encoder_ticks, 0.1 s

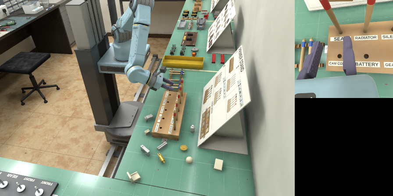R joints 45 48 -27 109 75 89 5, 440 -420 91, 88 11 -46, 13 -99 0, 39. Torso joints 484. Base. Camera 588 -1319 743, -23 76 -61, 97 24 -7
2561,2599,1740,3292,2906,3063,2109,39,484,0,0,2048

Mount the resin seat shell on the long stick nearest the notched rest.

2544,2596,1693,3230,2783,3023,2204,39,484,0,0,2048
